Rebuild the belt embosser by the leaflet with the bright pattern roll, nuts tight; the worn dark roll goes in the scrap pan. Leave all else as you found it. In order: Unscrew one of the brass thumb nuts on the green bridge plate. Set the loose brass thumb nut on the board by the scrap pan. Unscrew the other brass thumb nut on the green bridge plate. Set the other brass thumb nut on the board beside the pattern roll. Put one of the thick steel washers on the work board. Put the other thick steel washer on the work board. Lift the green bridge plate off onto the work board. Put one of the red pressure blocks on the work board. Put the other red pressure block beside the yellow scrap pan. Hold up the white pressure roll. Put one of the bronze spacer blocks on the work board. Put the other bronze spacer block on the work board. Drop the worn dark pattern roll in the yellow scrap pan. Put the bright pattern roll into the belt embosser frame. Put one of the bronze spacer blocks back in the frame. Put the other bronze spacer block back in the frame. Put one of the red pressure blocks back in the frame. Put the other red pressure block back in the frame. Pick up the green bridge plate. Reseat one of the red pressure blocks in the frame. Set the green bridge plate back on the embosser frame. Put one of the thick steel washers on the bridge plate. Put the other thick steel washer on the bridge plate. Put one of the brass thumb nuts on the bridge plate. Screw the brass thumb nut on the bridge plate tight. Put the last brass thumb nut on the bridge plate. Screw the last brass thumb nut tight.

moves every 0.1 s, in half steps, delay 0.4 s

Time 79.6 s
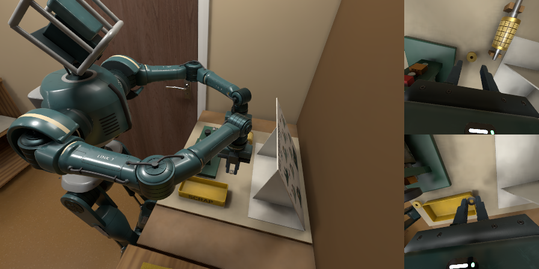C540 R534657380499600500597501475018e476603331 L540658437500600500597500475042e490602494

R502548500 L421450489500500500500
R500522500 L415464488e485482528
R500506500 L431478488e490484517
L455488491
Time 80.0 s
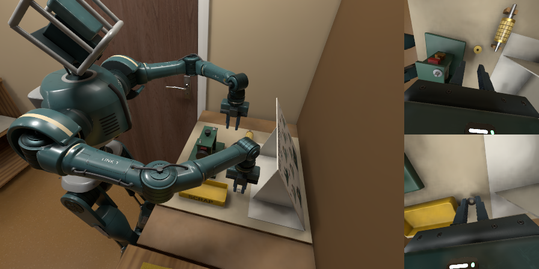C540 R539675375499600500597501475018e476611334 L531642436500600500597500475029e489595497

L476496495
L490498499
L496500500
hold
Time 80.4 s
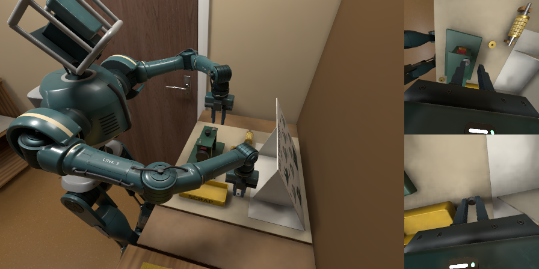C540 R539677375500600500597500475018e476612335 L517636433500600500597500475029e486592501

hold
hold
hold
hold
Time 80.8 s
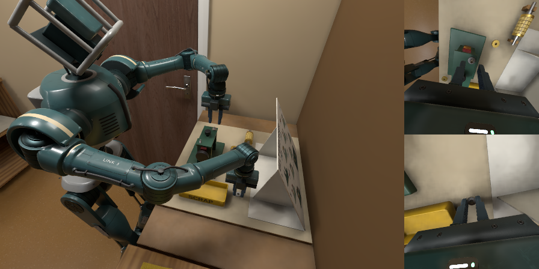C540 R539677375500600500597500475018e476612335 L515636433500600500597500475029e486592502

R500500500
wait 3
R500500500500500500511 L500516500
L502534500
L502544500
R500496500 L500538500
R500474500 L500524500
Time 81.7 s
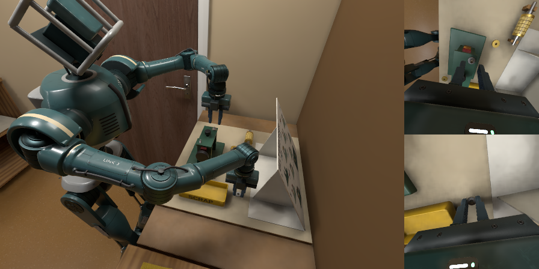C540 R539677375500600500597500475019e476612335 L515636433500600500597500475029e486592502

R500448500 L500510500498500500481
R500434500
R500436500 L500500500500500500500
R500458502
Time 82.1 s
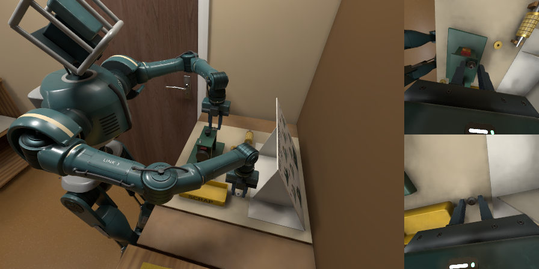C540 R539676375500600500597500475029e476611334 L515644433500600500597500474029e486596502

hold
hold
hold
R500500500 L500478500
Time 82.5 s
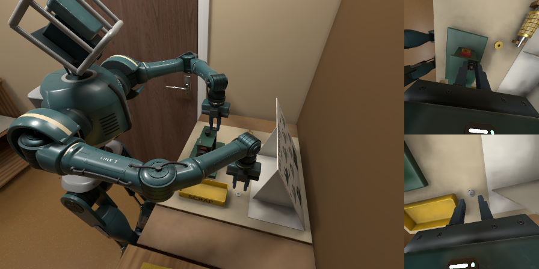C540 R539663375500600500597500475029e477605332 L515645433500600500597500474019e486596502

R500496500 L502458502
R498470504 L515458512
R492442513500500500540 L529478526
R480428534500500500540 L544518539
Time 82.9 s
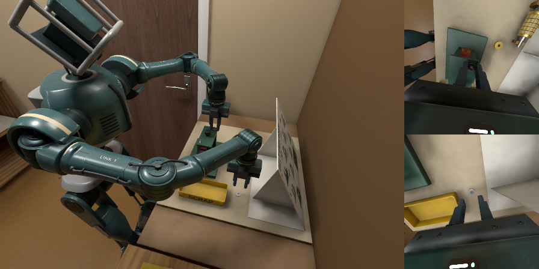C540 R539663375500600500597500475029e477605332 L515643433500600500597500474018e486595502

R467430555500500500540 L555552547
R455444573500500500540 L558570551
R448456582500500502540 L558572551
R445464586500500502540 L556574551
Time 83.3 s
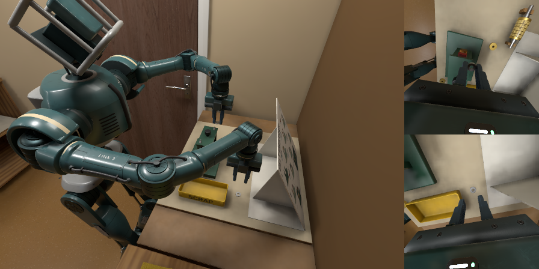C540 R537653378500600500597500475029e477600332 L521639438500600500597500474018e485594503

R447466586500500500537 L553576547
R445466588 L546584540
R445466588 L537590531
R447468586 L522586519
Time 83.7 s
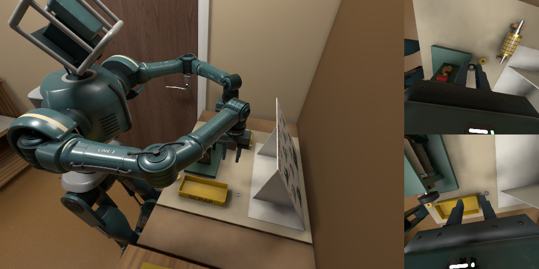C540 R527643395500600500597500475047e478596337 L533654449499600500597501474018e484600505

R448468582 L511576509
R460484564 L505548505
R473502541 L502522500
R487508523 L500506498
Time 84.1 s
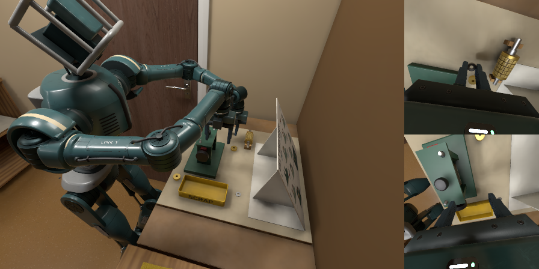C540 R515636413500600500597500475075e479592347 L541672455499600500597501474018e484608504

R495504509
R500502504
hold
R500500500
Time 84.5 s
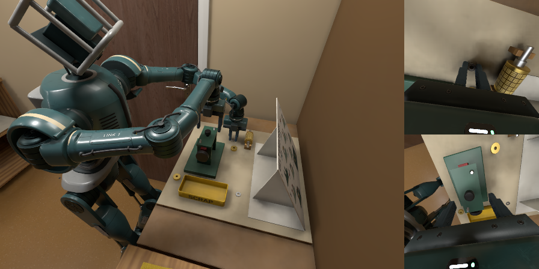C540 R508634423500600500597500475075e479591354 L542679456500600500597500474018e484610503

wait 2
R500522500
R500544500
R500554500
R500546500
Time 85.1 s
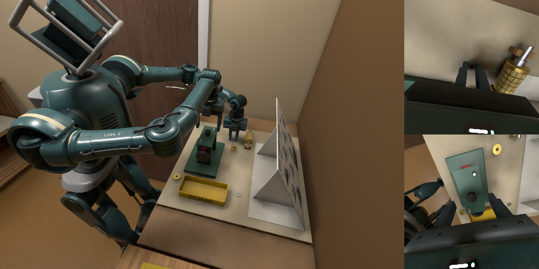C540 R508634424500600500597500475075e479591355 L542679456500600500597500474018e484610503

R500530500
R500512500
hold
hold
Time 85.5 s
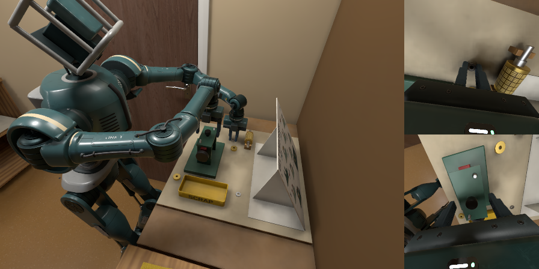C540 R508644424500600500597500475075e479596354 L542679456500600500597500474018e484610503

R500500500500500500478
hold
hold
hold
R500496500
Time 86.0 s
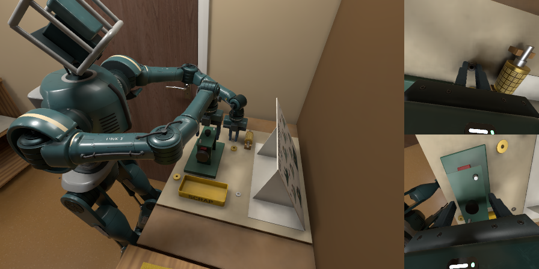C540 R508645424500600500597500475075e479597354 L542679456500600500597500474018e484610503

R500476500
R502450500
R504428497
R511424491 L498502500500500500511
